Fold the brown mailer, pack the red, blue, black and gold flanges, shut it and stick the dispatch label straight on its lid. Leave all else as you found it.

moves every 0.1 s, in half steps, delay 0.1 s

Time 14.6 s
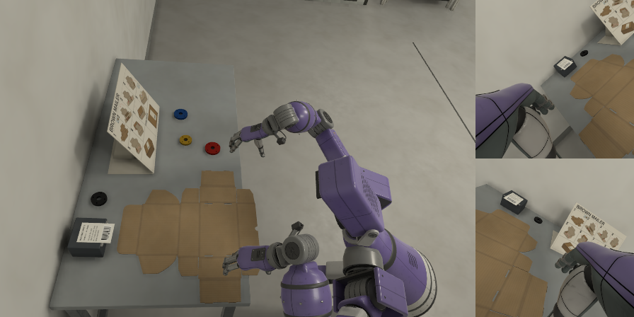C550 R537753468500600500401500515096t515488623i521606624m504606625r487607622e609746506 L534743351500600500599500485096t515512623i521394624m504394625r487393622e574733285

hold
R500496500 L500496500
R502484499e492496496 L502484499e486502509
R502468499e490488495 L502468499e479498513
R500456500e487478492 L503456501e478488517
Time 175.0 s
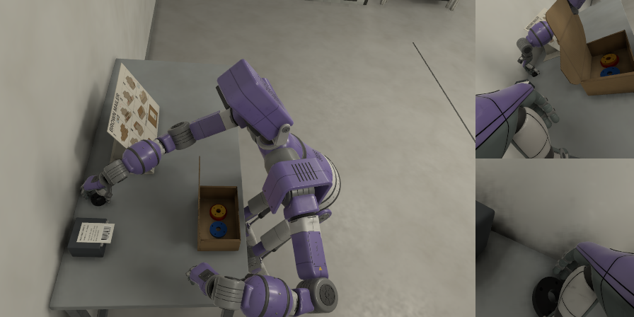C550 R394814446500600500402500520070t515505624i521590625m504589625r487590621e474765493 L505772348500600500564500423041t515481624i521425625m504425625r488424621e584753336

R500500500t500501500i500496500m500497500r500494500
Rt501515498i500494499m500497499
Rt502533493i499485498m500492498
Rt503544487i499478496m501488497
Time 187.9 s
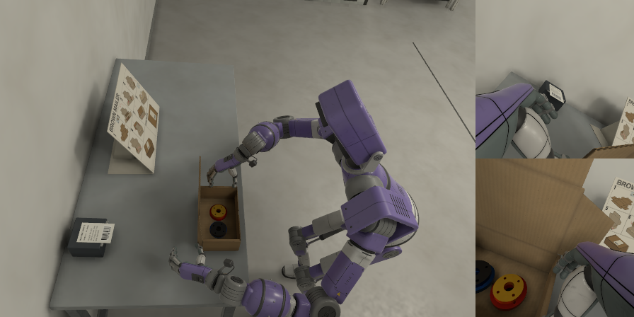C550 R517794458502597474400502502075t517503625i521593625m504591626r487592622e582776527 L489781381475534591596500527058t514490624i521416625m504416625r488416621e597781338

R506530500t497498499i499497500 L536512520500520500500
L527508525500524500500
Rt496497500i499496501 L520506531500528500500
L518504536500530500500t499504500
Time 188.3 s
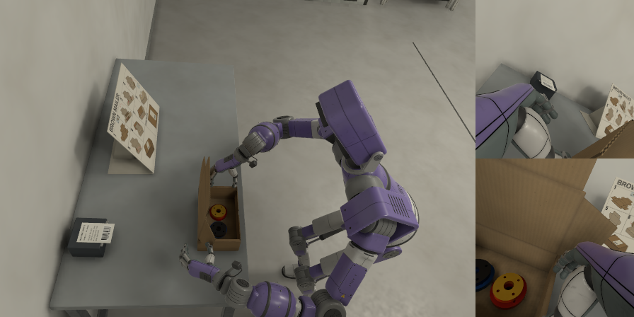C550 R517794458502597475400503502075t517503624i522594625m504591626r487592622e582776527 L497783385487534593599500514055t516487625i521416625m504416625r488416621e601782337

Ri498496501 L511500543500534500500t499506500
Rt495497500i498495501 L505494549500536500500t499507500
Rt495497499 L494486552500538500500t500507500
Rt495496499 L489484552500534500500t501500500i500504501m500502501r500503500
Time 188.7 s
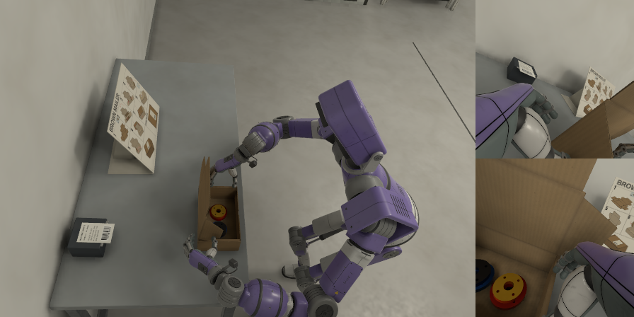C550 R517794458502597475400503502075t516503625i522593625m504591626r487592622e582776527 L501783393509534594599501490057t514488625i521416625m504416625r488416621e593781341

Ri498494501 L494488542498506501500t501497500i500506501m500505501r500505500
L503496530498474501500t501493500m500505500r500505500
L505500523500464500500t501491500i500505500m500506500r500505500
L499500523503472501500t501494500i500506500m500506500r500505500e534514487
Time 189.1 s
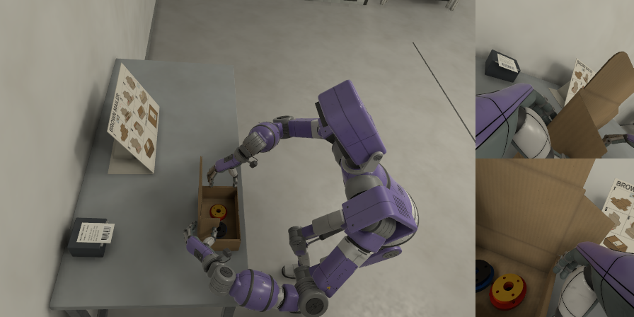C550 R517794458501597475400502502077t514501624i521593625m504591626r487592622e582776527 L501780402515535593599501484052t514488625i521422626m504420626r488420621e590781344

Rt499499500i498493501 L493500523503482501500t502502500i500506500m500505500r500504500
L490500520500488500500i500506500m500506500r500505500
Ri498492501 L487500519500492500500i500506500m500506500r500504500
L486500517500494500500i500507500m500506500r500506500
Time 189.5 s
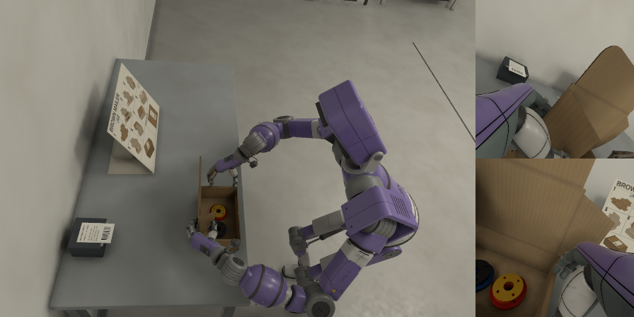C550 R517794458501597475400502502077t514501624i521593626m504591626r487592622e582776527 L500780406501534594600501499043t514486624i521428626m504427626r488426621e594783342

Rt500499500 L488502514500494500500t501500500i500507500m500506500
Rt500500499i498492500 L489502512500494500500i500507500m500506500r500506500
Rt500501500i498491500 L490502507500496500500i500506500m500506500
L489502506500496500500i500505500m500506500r500504500
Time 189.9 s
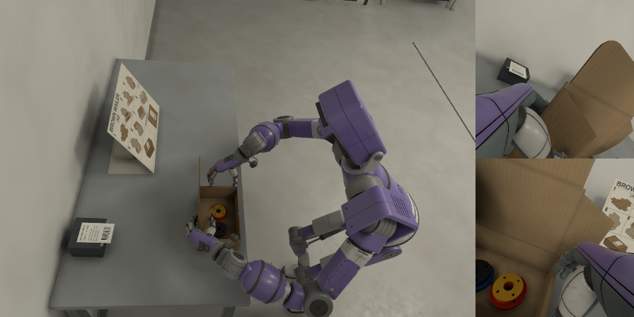C550 R517794458501597475400501502077t514501624i521593626m504591626r487592622e582776527 L498780409497534594600502503038t514488624i521436626m504434626r488432621e593784344

Rt501501501 L491502505500496500500t501490499i500506498m500502499r500506500
Ri498490501 L493502504t501489499r500509500
L496502501t501488499i500505498m500502499r500509500
Rt501502501 L501502497t500491499i500506498r500507500
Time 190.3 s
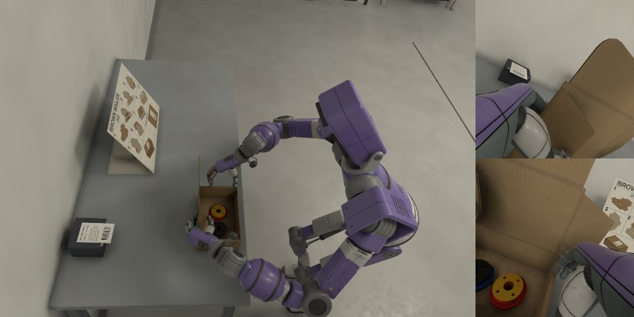C550 R517794458501597475400502502077t514500624i521593625m504591626r487592622e582776527 L496780410495534594600502505028t515484624i521443625m504440625r488440621e592784345

Rt501502500i498489501 L505502496500502500500t500492499i500507498m500503499
L506500494500506500500m500502500r500501499
Rt501501500i498492501 L509500489499506498500t501500500i499500500m500499500r500500499
Rt501506501i499494501m500499500 L510500484500506500500t500502500i500498500
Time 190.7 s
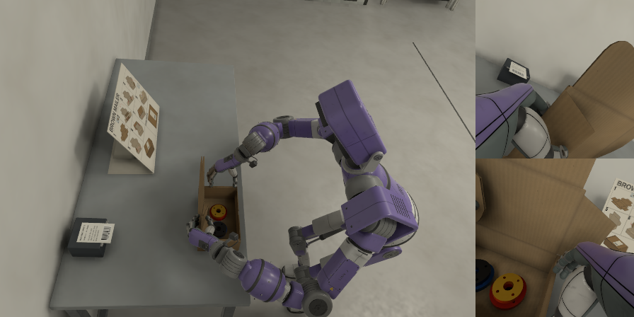C550 R517794458501597475400502502077t514500624i522593625m504591626r487592622e582776527 L497780410496534594600502503018t515477623i521446624m504442624r488444622e593784344

Rt501509501i499493501m500498500 L510502480500508500500t500503500i500498500m500498500r501500500
Rt501507501i499494501 L509504476499510498500t501500500i500501500m500501500r500503499
Ri499494501 L505504471499520498500t501499500i500501500m500501500r500503499
Rt500505500 L502504468499528498500t501501500i500499500m500498500r500502498
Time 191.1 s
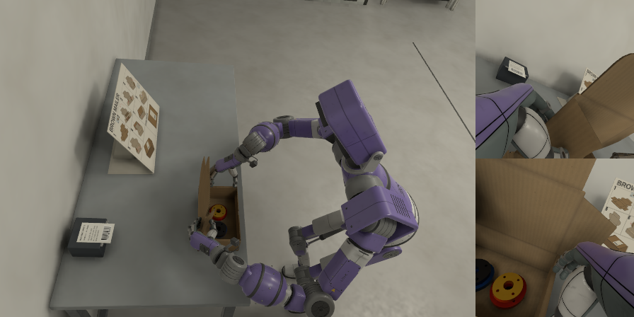C550 R518794458502597475400502502076t515502625i523594625m504590626r487592622e582776527 L500780406502534594600502498025t515481624i521442625m504440625r488440623e594783342

Rt501504500i498495500m500501499 L499504465499526498500t500507500i500490499m500489500r500492499
Rt501503500 L497504457499518498500t500502500i500492499r501495499
Rm500501500 L497480438t500502500i499490499m500492500r501493499
Ri498496501 L495448424496500501500t500499500m500498500r500498500
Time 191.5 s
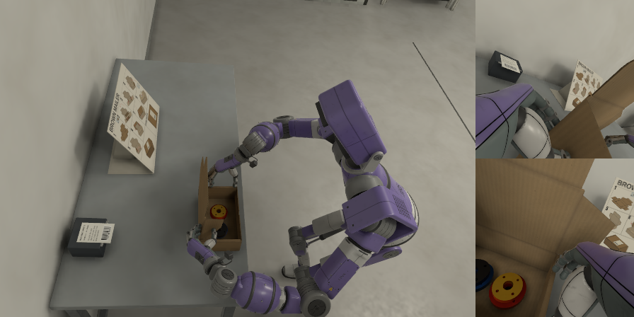C550 R518794458502597475400502501076t515502624i523594625m504590625r487592622e582776527 L501781398518534592598501481038t515486624i521434625m504432625r487435622e589779342

Rt501503500 L498412440476488510500t500497500i500497500r500497500
L499390469454478519500t500496500i500500501r500495500
Rt501502501m500501500 L501376491445472524500t500495500m500499500r500496500
L502372499445472524500t500495500
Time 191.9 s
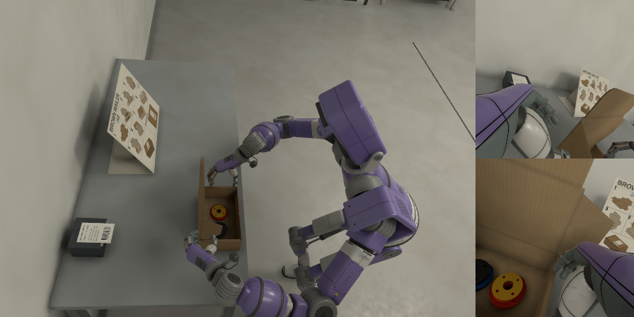C550 R518794458502597475400502502076t514502624i523594625m504591625r487592622e582776527 L501767386511546588599504485039t515484624i521429624m504429625r488432622e589769332

L500374506445472524500
L497382518445472524500
Rt501505500i498495501m500499500 L492410553447474523500
Rt501509500i498493501m500498500 L486446588450480520500
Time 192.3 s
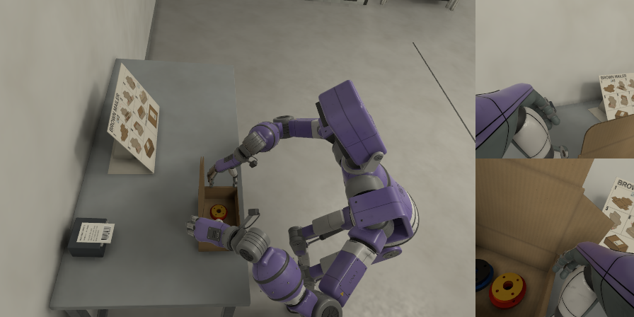C550 R518794458502597475400503502076t515502625i523594625m504592625r487592622e582776527 L500739386481580557598521503034t516478624i521429625m504428625r488429622e584752327

R504530499502500493500t501510500i498492501 L482470609455484516500
Rt501508501i498493501 L481490605464488512500i500499500
Rt501506501i498494501 L482500590471490507500
Rt500504501m500501500 L486504567478492505500
